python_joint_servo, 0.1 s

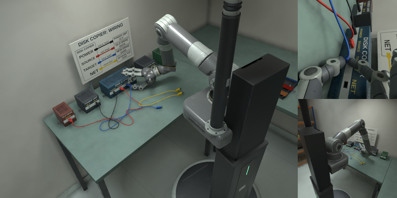R joints -10 66 -19 101 -38 -93 61, 677 181 50, 41 84 -36, 34 23 91, 4, tips 0 -17 176, 30 106 171, 0 11 176, -30 94 176. Torso joints 840. Base. Camera -544 704 1082, 66 -35 -67, -53 -84 -9
arm.servo_j([-0.177, 1.143, -0.327, 1.763, -0.667, -1.620, 1.062])
arm.gripper.move(0.004)
arm.move_thumb(0.000, -0.017, 0.176)
arm.move_index(0.030, 0.106, 0.171)
arm.move_middle(0.000, 0.011, 0.176)
arm.move_ring(-0.030, 0.094, 0.176)
torso.move(0.840)
base.move(0.000, 0.000, 0.000)

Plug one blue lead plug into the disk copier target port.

arm.servo_j([-0.188, 1.152, -0.330, 1.732, -0.676, -1.597, 1.084])
arm.gripper.move(0.000)
arm.move_thumb(0.000, 0.003, 0.167)
arm.move_index(0.030, 0.108, 0.170)
arm.move_middle(0.000, -0.014, 0.164)
arm.move_ring(-0.030, 0.095, 0.176)
